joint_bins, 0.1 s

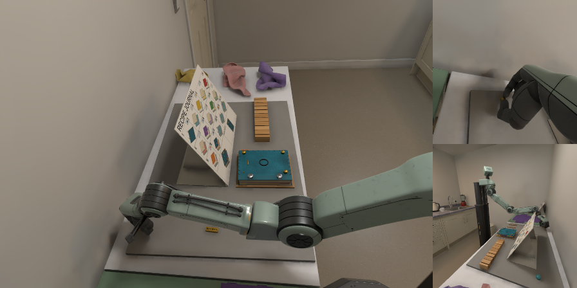R joints 3 47 56 -20 -69 31, 863 -84 30, 2 -3 -100, 85 -53 3, 0, tips 22 40 129, 25 67 131, 8 52 83, -13 50 73. Torso joints 606. Base. Camera 499 372 817, 15 -73 -67, -99 -12 -8

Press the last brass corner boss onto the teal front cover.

128 119 147 129 119 123 1 128 128 128 128 128 128 128 128 128 128 128 128 128 128 128 128
